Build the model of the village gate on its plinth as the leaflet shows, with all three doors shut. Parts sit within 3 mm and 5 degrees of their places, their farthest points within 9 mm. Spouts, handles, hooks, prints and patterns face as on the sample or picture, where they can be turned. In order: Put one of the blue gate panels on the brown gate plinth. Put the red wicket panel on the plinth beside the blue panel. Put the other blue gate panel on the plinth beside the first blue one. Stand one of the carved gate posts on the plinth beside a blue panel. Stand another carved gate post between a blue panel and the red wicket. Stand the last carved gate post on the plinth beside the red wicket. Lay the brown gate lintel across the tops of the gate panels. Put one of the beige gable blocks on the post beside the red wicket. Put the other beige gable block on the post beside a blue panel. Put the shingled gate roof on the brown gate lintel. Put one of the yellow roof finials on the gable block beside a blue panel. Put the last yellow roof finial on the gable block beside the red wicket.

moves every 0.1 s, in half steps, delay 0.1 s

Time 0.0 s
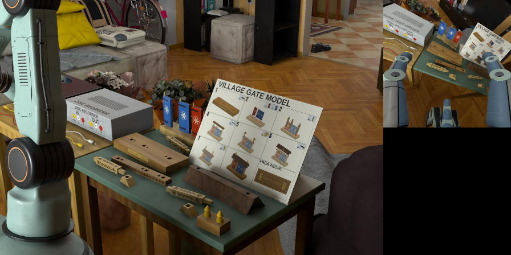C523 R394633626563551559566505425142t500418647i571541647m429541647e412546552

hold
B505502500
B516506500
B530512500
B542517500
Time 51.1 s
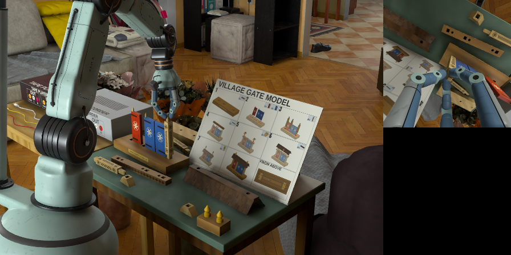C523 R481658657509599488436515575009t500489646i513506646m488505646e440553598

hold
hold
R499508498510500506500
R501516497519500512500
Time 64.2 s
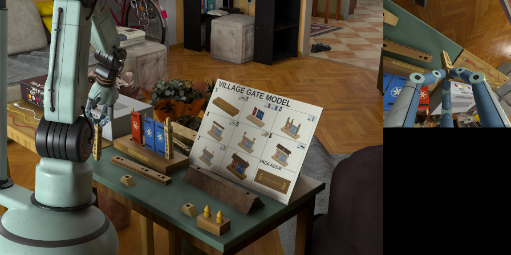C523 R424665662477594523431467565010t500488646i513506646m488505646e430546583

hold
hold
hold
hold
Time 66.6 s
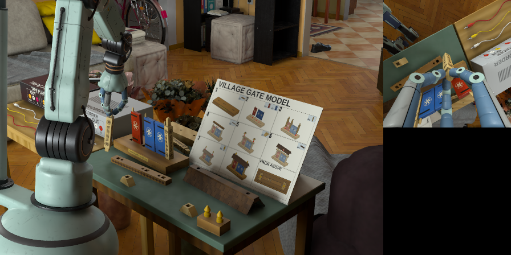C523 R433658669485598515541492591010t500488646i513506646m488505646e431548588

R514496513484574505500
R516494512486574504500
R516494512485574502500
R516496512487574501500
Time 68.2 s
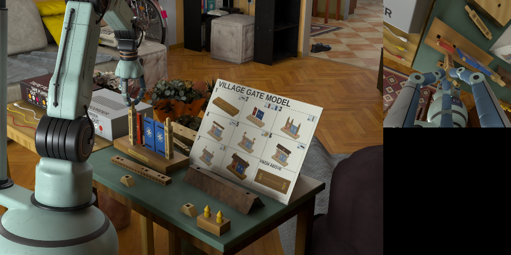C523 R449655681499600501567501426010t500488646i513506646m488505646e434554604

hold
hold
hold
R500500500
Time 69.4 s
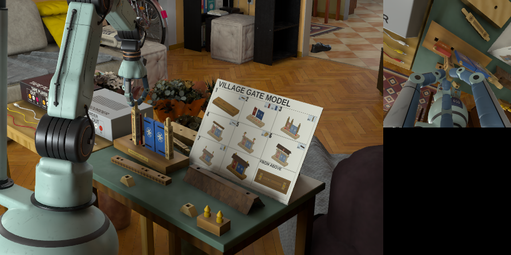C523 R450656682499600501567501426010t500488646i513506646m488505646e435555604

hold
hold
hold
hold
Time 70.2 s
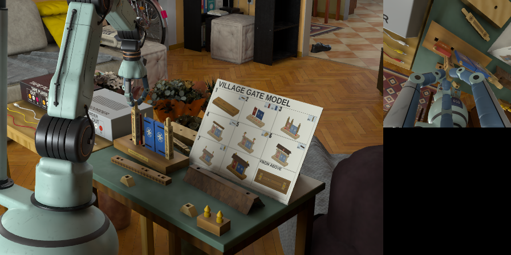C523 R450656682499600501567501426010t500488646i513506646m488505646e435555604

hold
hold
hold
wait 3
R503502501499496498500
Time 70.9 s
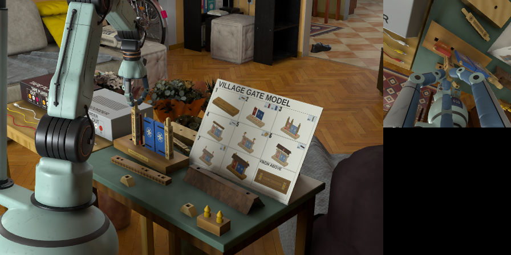C523 R450656682499600501567501426010t500488646i513506646m488505646e435555604

R505502504497494495500
R508502507496494493500
R509504508495494496500
R513504511496496498500
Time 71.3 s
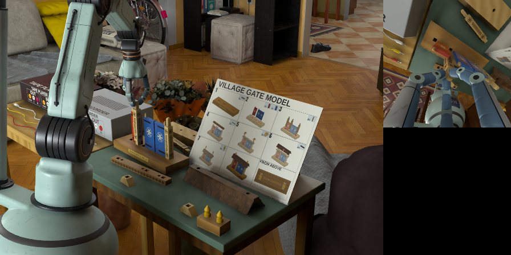C523 R452656683503600499570497428010t500488646i513506646m488505646e435556607

R517502513499498498500
R517502513
R513502511
R507500508
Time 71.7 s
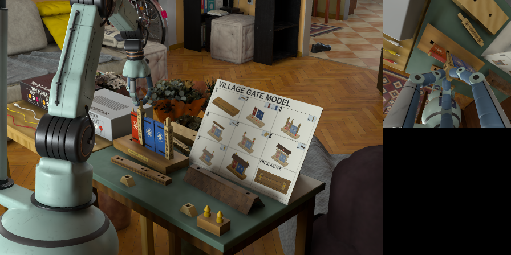C523 R455657685504600497571496430010t500488646i513506646m488505646e436558609

hold
R500500500
hold
hold
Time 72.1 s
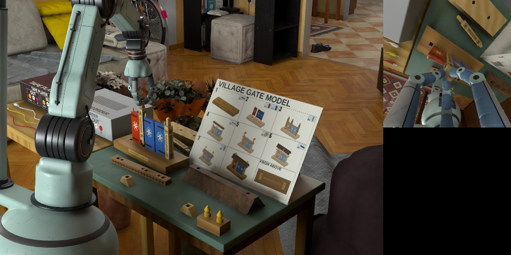C523 R456657686504600498571496430010t500488646i513506646m488505646e436558610

hold
hold
hold
hold
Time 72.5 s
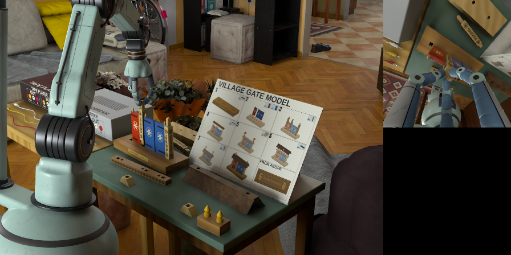C523 R456657686504600498571496430010t500488646i513506646m488505646e436558610

hold
hold
hold
hold
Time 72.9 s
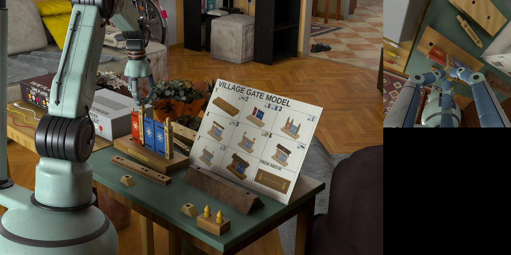C523 R456657686504600498571496430010t500488646i513506646m488505646e436558610

hold
hold
hold
hold
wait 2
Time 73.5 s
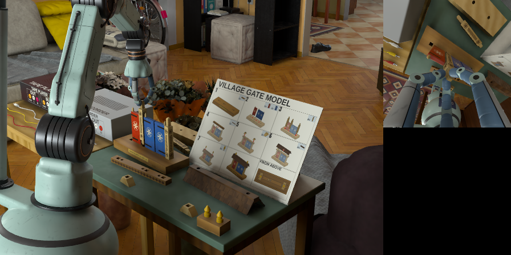C523 R456657686504600498571496430010t500488646i513506646m488505646e436558610

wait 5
R499504498
R501508497501498502500
R502508499
R500508500
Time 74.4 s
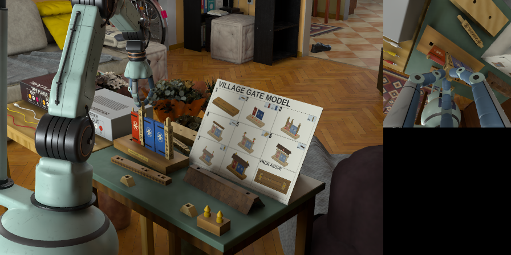C523 R456658686503600498572497430010t500488646i513506646m488505646e436558610

R500508500
R500506500
R500504500
hold
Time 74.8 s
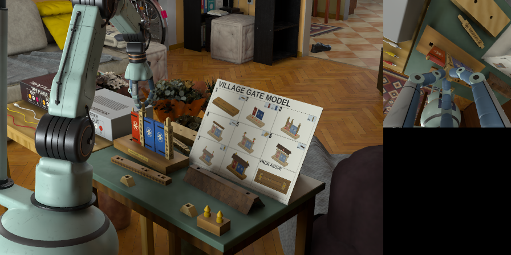C523 R455659686503600498571497430010t500488646i513506646m488505646e436558610

Rm503500499
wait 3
R502510499502500503500
R502518499505500504500
R502522499505500504500
R500522500
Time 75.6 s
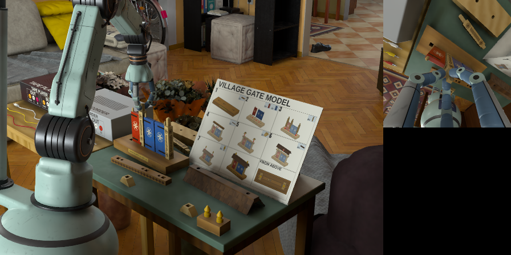C523 R456661686501600500572499430010t500488646i512506646m488505646e437558610

R498524501
R497528499
R500530500
R500530500
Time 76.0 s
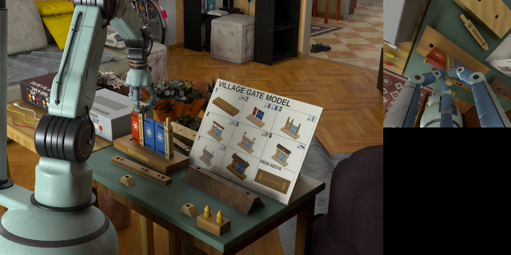C523 R456665686500600501572500430009t500488646i512505645m489504645e438559612

R500524500
hold
hold
R500510500
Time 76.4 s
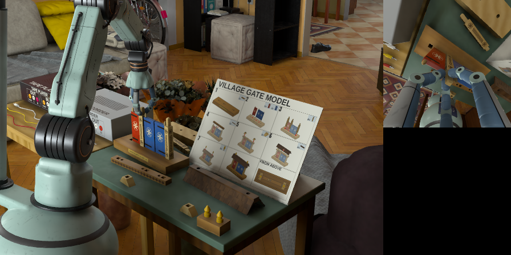C523 R456666686501600501572500430008t500488646i512504644m489503644e438559612

R499502498t500498500i500502501m500503501
R500500500500500500500t500496501i502504502m497505502
Rt500494501i504505502m496505502
R500496500m496505502
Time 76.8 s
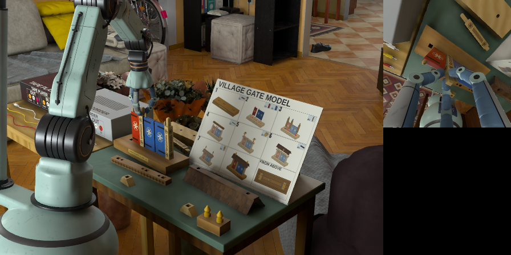C523 R456666685501600501572500430013t500484647i513507645m487506645e437559611

R500492500i504504502m496505502
Ri502502501m497503501
Rm499501500
Rm500499500
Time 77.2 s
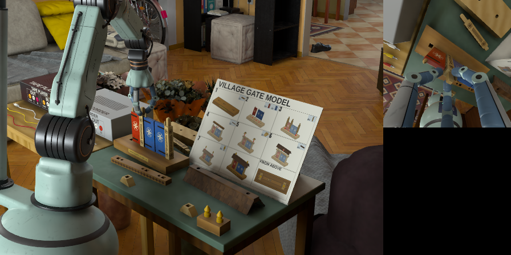C523 R456665685501600501572500430021t500482647i516510647m484509647e437559611

Ri500499500
R500496500t500494500i504502500m495502500
R500480500t500482500i515508500m485509500
R502462503500502500500t500472500i524514500m475514500
R513450518505510501500t500467500i530517500m470517500
R525448536513520502500i522513499
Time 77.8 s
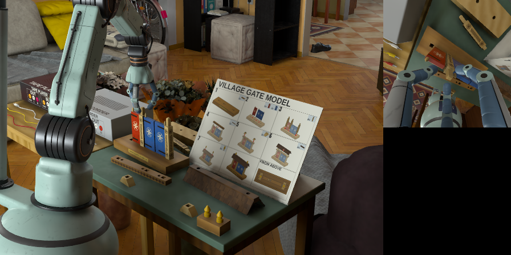C523 R456659686501600501570501429061t500460647i533519647m467519647e437558609

R536454551519534505500
R544468560526548508500
R546498556528560516500
R549528548527568523500
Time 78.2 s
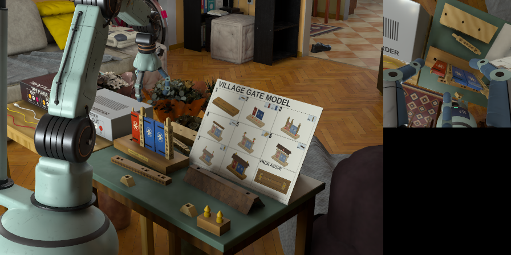C523 R464650698498598517546516413099t500442647i550529646m450529647e440559610

R551558540521572529500
R551578533515572535500
R551594528506570538500
R547602526497564539500
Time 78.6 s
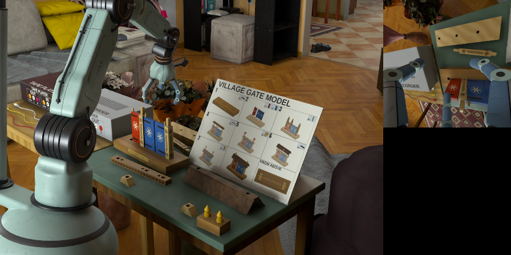C523 R475663707489593534490533406100t500442647i550529646m450529647e449567617

R541598523494552534500
R535584517494540526500
R521564509496522514500
R509546504
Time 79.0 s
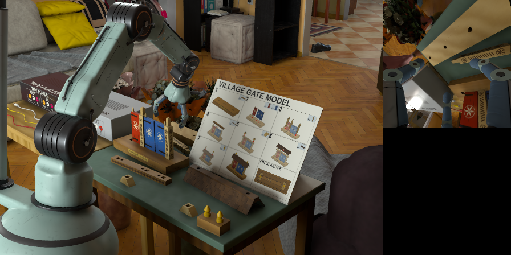C523 R484683711480591535451522415100t500442647i550529646m450529647e459580626

R504524502500502500500
hold
hold
hold
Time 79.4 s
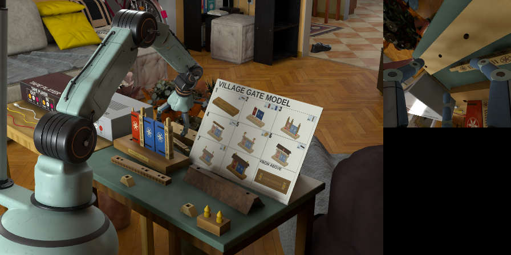C523 R484688711480591535450521416100t500442647i550529646m450529647e459582627

hold
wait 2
R499510498
R499520498
R499526498
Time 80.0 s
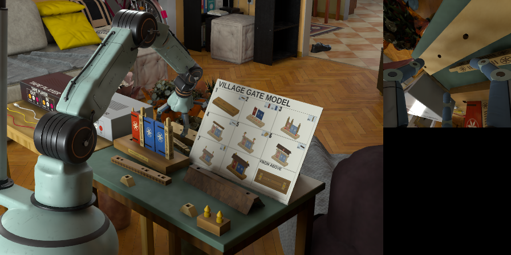C523 R484690711480591535450521416100t500442647i550529646m450529647e460583628

R499528498
R499528498
R497522499
R493512495
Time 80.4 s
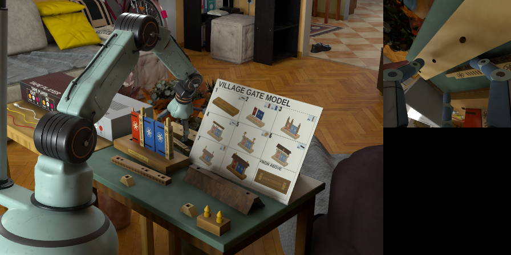C523 R484695711480591535450521416100t500442647i550529646m450529647e461585629

R486504492
R482500489
R481500488
R482500489
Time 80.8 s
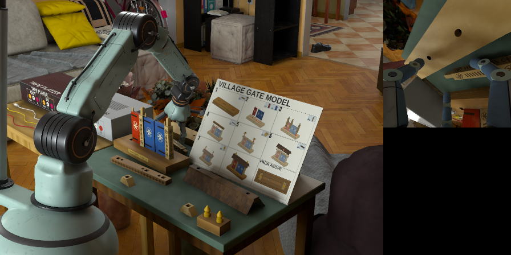C523 R480696709480591535450521416100t500442647i550529646m450529647e459583628

R485498490
R493486495
R500472500
R504466502
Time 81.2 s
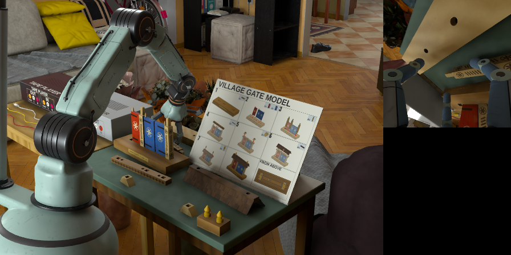C523 R479693708480591535450521416100t500442647i550529646m450529647e458580627

R504468502
R504480502
hold
R500500500
